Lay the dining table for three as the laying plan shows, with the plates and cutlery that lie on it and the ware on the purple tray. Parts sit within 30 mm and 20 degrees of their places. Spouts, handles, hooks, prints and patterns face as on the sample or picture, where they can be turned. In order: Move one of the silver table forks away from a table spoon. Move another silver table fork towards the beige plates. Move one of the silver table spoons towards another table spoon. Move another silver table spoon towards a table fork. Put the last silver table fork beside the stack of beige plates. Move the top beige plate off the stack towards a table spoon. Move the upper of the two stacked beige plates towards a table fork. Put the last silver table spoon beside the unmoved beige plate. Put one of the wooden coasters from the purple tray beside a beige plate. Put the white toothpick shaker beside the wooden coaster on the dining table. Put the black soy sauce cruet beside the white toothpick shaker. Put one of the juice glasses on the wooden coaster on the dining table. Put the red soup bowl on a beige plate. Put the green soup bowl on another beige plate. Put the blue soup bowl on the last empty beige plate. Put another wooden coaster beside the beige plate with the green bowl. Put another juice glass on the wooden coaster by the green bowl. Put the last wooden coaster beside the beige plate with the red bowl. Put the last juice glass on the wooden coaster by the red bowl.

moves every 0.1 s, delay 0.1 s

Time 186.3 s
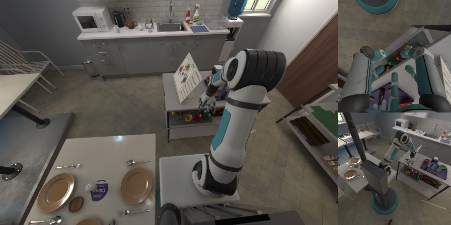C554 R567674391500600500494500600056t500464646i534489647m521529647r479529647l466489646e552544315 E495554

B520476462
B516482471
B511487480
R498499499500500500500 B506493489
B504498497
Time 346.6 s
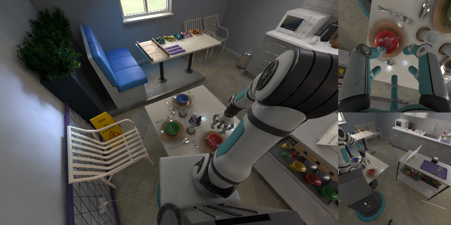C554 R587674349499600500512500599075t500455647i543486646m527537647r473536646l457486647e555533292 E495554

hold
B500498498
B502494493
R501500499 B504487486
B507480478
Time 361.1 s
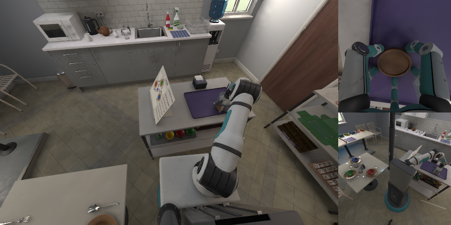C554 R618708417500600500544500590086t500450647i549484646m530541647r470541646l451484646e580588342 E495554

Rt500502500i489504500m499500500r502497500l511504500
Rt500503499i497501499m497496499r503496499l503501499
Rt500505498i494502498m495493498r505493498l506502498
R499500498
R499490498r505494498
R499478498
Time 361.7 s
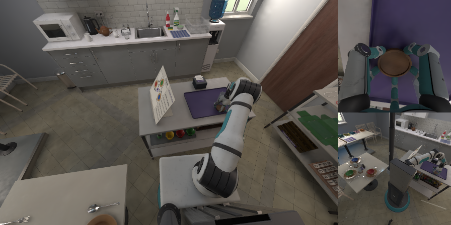C554 R618707417500600500544500590078t500454647i544485647m528538647r472538647l455486646e580588341 E495554

R500464499
R500456499
R500453499
R499456499
R499465499
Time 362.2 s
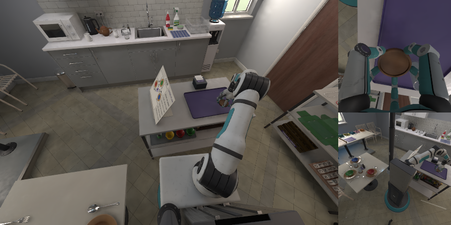C554 R618687417500600501544499590078t500454647i544485647m528538647r472538646l455486646e578577337 E495554

R499475499
R500487499
hold
R500499499
hold
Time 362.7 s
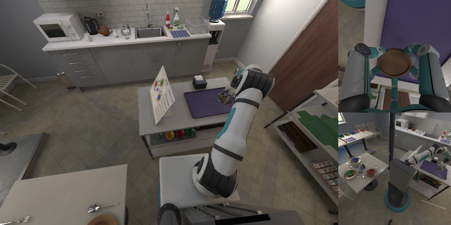C554 R618678417500600500544500590078t500454647i544485647m528538647r472538646l455486646e576571334 E495554

hold
B496503501
B490508502
B483514504
Rm494494498 B476519506
B469524507
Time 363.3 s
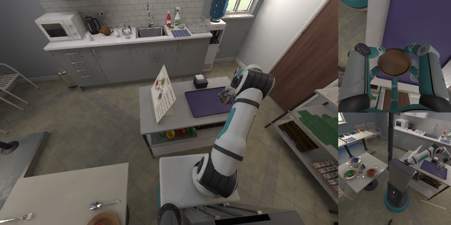C554 R618678416500600500544500590078t500454647i544485647m528538647r472538646l455486646e576571333 E495554

B463529508
B459533510
B455535511
B451538512
B449540512
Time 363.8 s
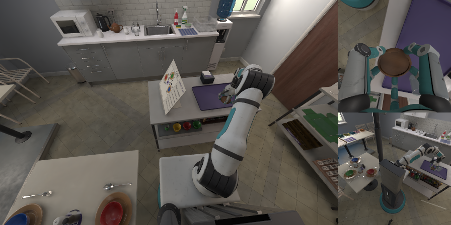C554 R618678417500600500544500590078t500454647i544485646m528538647r472538646l455486646e576571334 E495554

B447541512
B447541513
B447541513
B449541512
B451539511
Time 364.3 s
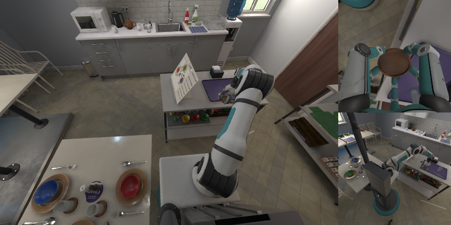C554 R618678417500600500544500590078t500454647i544485646m528538647r472538646l455486646e576571335 E495554

B454536511
B458532510
B463529509
B469525508
B475520506
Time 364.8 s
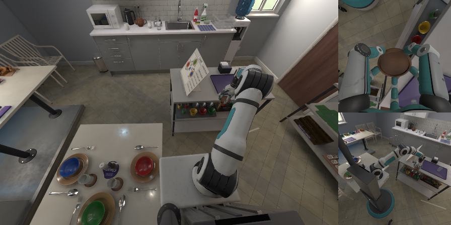C554 R619678417500600500544500590078t500454647i544485646m528538647r472538646l455486646e577572335 E495554

B482514504
B489509503
hold
B498502505
B497505513
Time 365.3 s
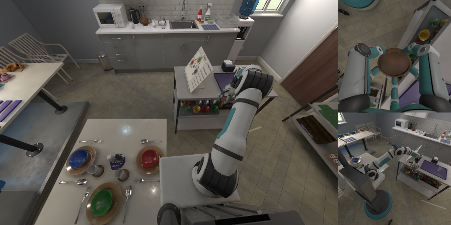C554 R619678417500600500544500590078t500454647i544485646m528538647r472538646l455486646e577572335 E495554

B494510522
B491514531
B488517540
B486520549
B484523556
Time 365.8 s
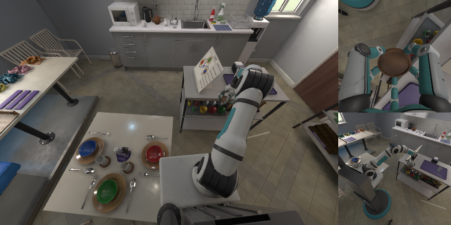C554 R618678417500600500544500590078t500454647i544485646m528538647r472538646l455485646e576571334 E495554

B482525562
B481527568
B480529573
B478531576
B477532579
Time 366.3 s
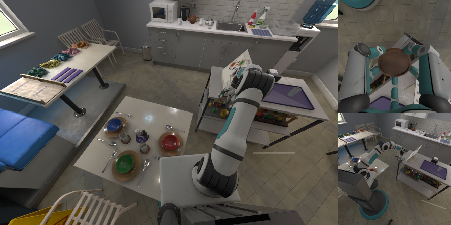C554 R618678417500600500544500590078t500454647i544485646m528538647r472538646l455486646e576571334 E495554

B477532580
B477532581
B477532580
B477531578
B478530575
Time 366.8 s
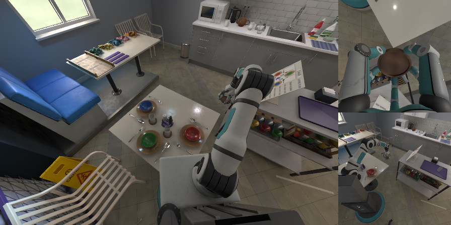C554 R618678417500600500544500590078t500454647i544485646m528538647r472538646l455486646e572571334 E495554

B480528571
B481526565
B483524559
B485522553
B488518546
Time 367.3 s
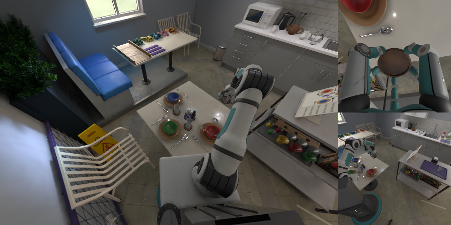C554 R619678417500600500544500590078t500454647i544485646m528538647r472538646l455485646e577571335 E495554

B490515537
B493512528
B495508519
B498504509
hold
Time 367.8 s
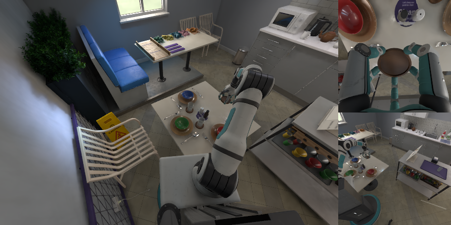C554 R619678417500600500544500590078t500454647i544485646m528538647r472538646l455485646e576572335 E495554

hold
hold
hold
hold
hold
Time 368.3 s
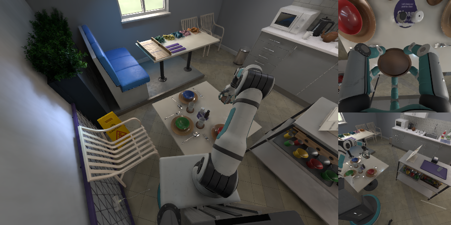C554 R618678417500600500544500590078t500454647i544485646m528538647r472538646l455485646e576572334 E495554

R499501498
R499510495500502500500
R499522492500504500500
R499535489500505500500
R498544486500507500500
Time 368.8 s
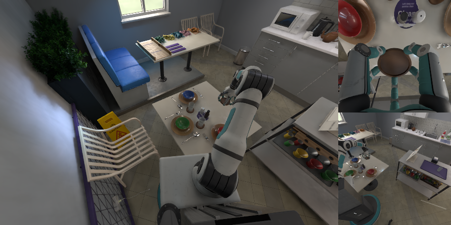C554 R618683415500600500546500589078t500454647i544485646m528538647r472538646l455486646e577573335 E495554

R498547484500508500500
R498547484500507500500
R498547485501507500500
R498546487501506499500
R498542491500504499500
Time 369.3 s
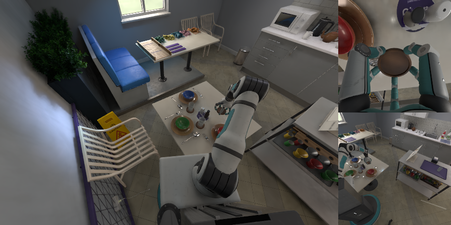C554 R617706409500600500557501582078t500454647i544485646m528538647r472538646l455485646e580581338 E495554

R498538495500502500500
R499534498
R500529499
R500521499
R499513499
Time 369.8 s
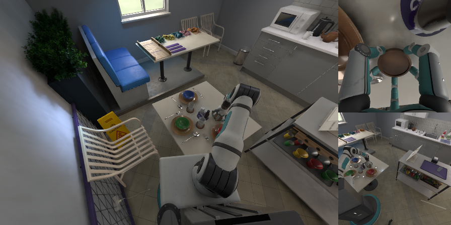C554 R617730406500600500561500579078t500454647i544485646m528538647r472538646l455486646e583595342 E495554

R499505499
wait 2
R500500499t500502499i497501499m498497499r503498499l504501499
Rt500501500i500500501m500500501r501500500l501500500
Rt500499500i501500500m500501500r500501500l499500500
Rm500501500r499500500
Rt500499500i501500500m500501500r499501500l499500500
Rt500499500i502500500m501501500l498500500
Rt500495500i506498500m503504500r497504500l494498500
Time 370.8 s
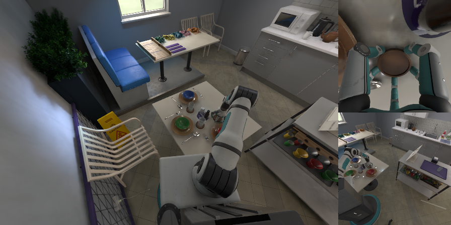C554 R617733406500600500561500579081t500452647i545485646m528539646r471539646l454485646e583597343 E495554

Ri507498500m504505500r497505500l494498500
Ri507498500m504506500r497506500l494498500
Ri505499500r497504500l495498500
R499494499i504499500m502503500r498503500
R499483499
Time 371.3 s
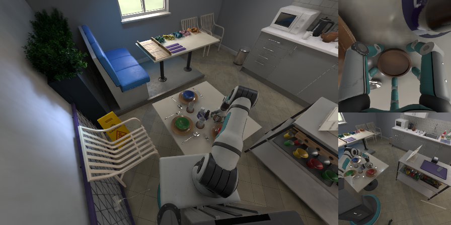C554 R617733405500600500561500579093t500447647i552483646m532545646r467545646l447483646e583597343 E495554

R500470499i499500500m500499500r501499500l501501500
R499460498i497501500m499498500r502498500l503501500
R497454497500498500500
R495453494500495500500r501498500
R493453491499493500500m499499500
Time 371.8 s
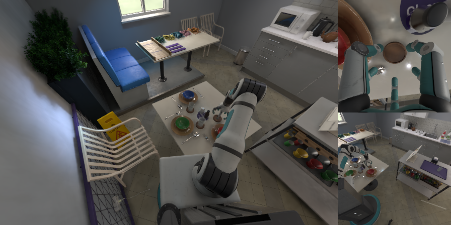C554 R617717405500600501560499580093t500447647i552483646m532544646r468544646l448483646e581584339 E495554

R491453490499491500500
R490454490500490500500
R491454489500490500500
R491454489499491501500
R491456489499491501500
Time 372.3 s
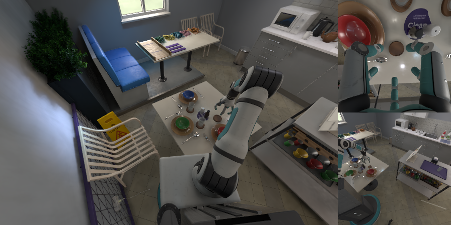C554 R612689400501600501544499590091t500447647i551483646m532544646r468543646l449483646e575564330 E495554

R492463491500492500500
R494472493500494500500
R496482495
R499492498499499500500
R500498499500499500500
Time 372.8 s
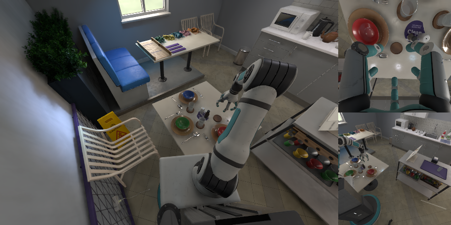C554 R609674396500600500534500594091t500447647i551483646m532544646r468543646l449483646e570553322 E495554

hold
hold
B501498498
B503494491
B506488482
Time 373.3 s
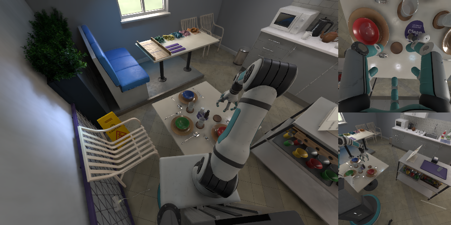C554 R609674396500600500534500594091t500447647i551483646m532544646r468543646l449483646e570553321 E495554

B510482472
B513476463
B515470454
B517465447
B519460440
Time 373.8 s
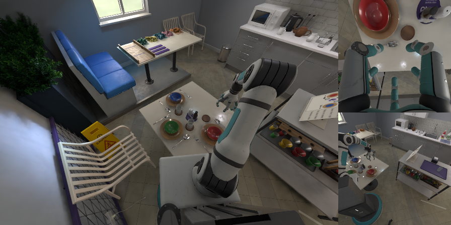C554 R609674396500600500534500594091t500447647i551483646m532544646r468543646l449483646e571553321 E495554

B521456433
B522453428
B523450425
B524448422
B524447420
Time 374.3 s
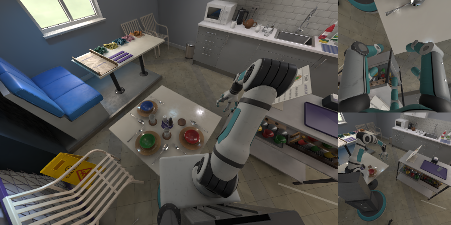C554 R609674396500600500534500594091t500447647i551483646m532544646r468543646l449483646e566553320 E495554

B524447420
B524448421
B523449422
B522451425
B522454430
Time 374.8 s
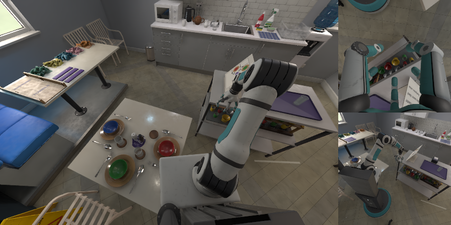C554 R609674396500600500534500594091t500447647i551483646m532544646r468543646l449483646e566553320 E495554

B520458435
B518462442
B516467449
B514472457
B512478465
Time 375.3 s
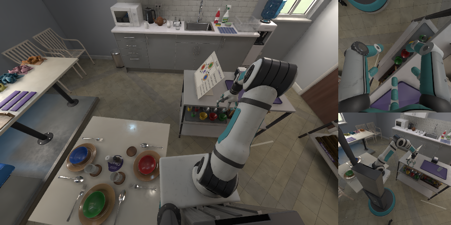C554 R609674396500600500534500594091t500447647i551483646m532544646r468543646l449483646e567553320 E495554

B509484475
B505490485
B502496494
B504497498
B510492497
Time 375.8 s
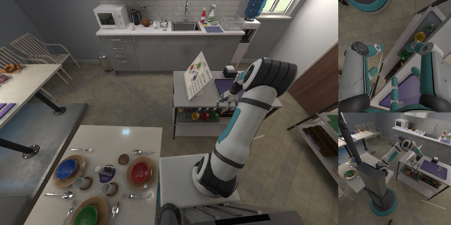C554 R608674396500600500534500594091t500447647i551483646m532544646r468543646l449483646e569553321 E495554

B518485494
B526479492
B532473491
B537468489
B541464487
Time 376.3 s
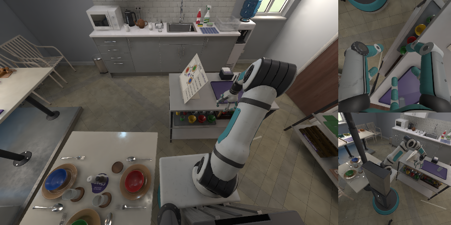C554 R609674396500600500534500594091t500447647i551483646m532544646r468543646l449483646e569553320 E495554

B545461485
B549459485
B551458484
B551457484
B551456484
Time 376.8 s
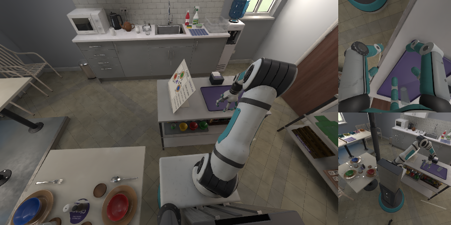C554 R609674396500600500534500594091t500447647i551483646m532544646r468543646l449483646e568553318 E495554

B550457484
B547459485
B544463486
B540466488
B535471489
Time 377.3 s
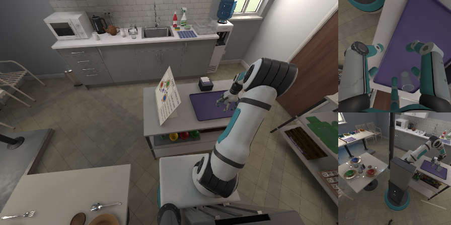C554 R609674396500600500534500594091t500447647i551483646m532544646r468543646l449483646e570553321 E495554

B529476491
B522481493
B515487495
B508493497
hold
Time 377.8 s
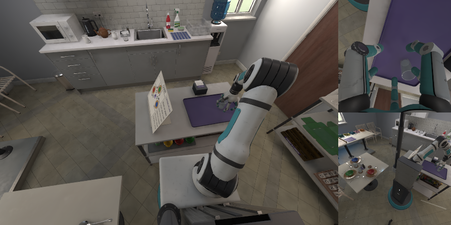C554 R608674395500600500534500594091t500447647i551483646m532544646r468543646l449483646e569553320 E495554

hold
hold
hold
hold
hold
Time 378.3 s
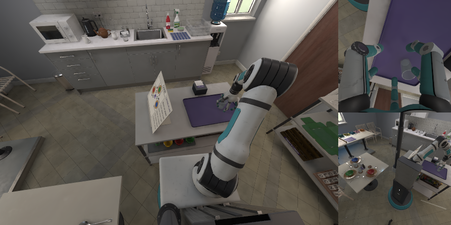C554 R609674396500600500534500594091t500447647i551483646m532544646r468543646l449483646e570553321 E495554

hold
hold
R504499507t500503500i497501500m498497500r502497500l503501500
R508499517t500505500i495501500m497496500r503496500l505502500
R513500527500499500500t500505500i495501500m497496500
R516499533t500504500i496501500m497496500r503496500l504502500
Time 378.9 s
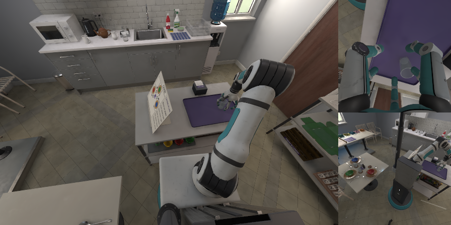C554 R610674399500600500534500594088t500448647i550484646m531542646r469542646l450484646e571556324 E495554

R517499534500499500500i497501500l503501500
R515499532t500505499i493503499m496494499r505494499l507502499
R512499526501499500500t500501500i499501500m499499500r501499500l502500500
R509499518
R504499508
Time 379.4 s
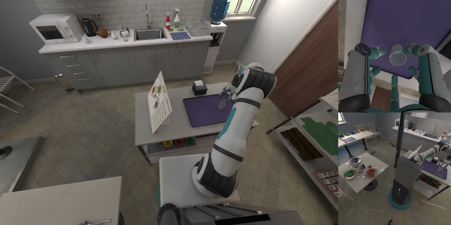C554 R618674416500600500532501595074t500455646i543486646m526536646r474536646l457486646e576570334 E495554

R501498502t500499500
hold
hold
R499512499
R499525500499499499500
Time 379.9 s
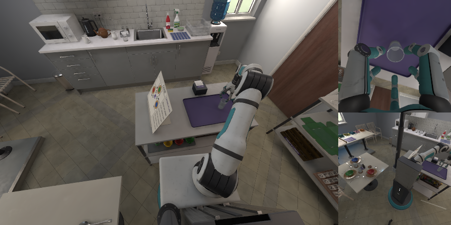C554 R620674420500600500532500595076t500454646i544486646m527537646r473537646l457486646e577573335 E495554

R499534500
R499535500
R499531499501500500500
R499523499
R499512498
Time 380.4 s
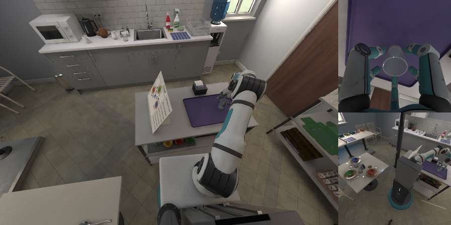C554 R620691420500600500531500595076t500454646i544486646m527537646r473537646l457486646e578581339 E495554

hold
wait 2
R500499499t500501500i499500500m499499500r501499500l501501500
Rt500505500i495501500m497496500r503496500l504502500
Rt500508500i492502500m495493500r505493500l508503500
Rt500510500i490503500m494491500r506492500l510503500
